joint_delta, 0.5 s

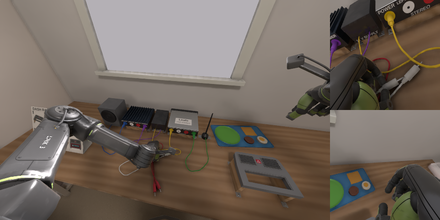R joints 136 65 -110 117 -107 95 -88, 462 -343 1033, 17 4 -99, 71 -70 9, 10, tips 17 29 107, 17 65 108, 6 43 74, -10 40 66, -22 39 59. L joints 85 38 -119 126 -152 77 -56, 414 114 708, 5 -15 -99, -97 -25 -1, 0, tips 17 -37 105, 19 -57 108, 6 -44 63, -10 -42 56, -22 -41 51. Torso joints 291. Base. Head 11 38. Camera 106 16 1273, 77 15 -61, 19 -98 0

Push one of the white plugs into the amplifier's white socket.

Rt500500500i500499500m500500500r500500500l501500500 L541501546540579578527500t503480486i505521485m500500500r500501501l500500500
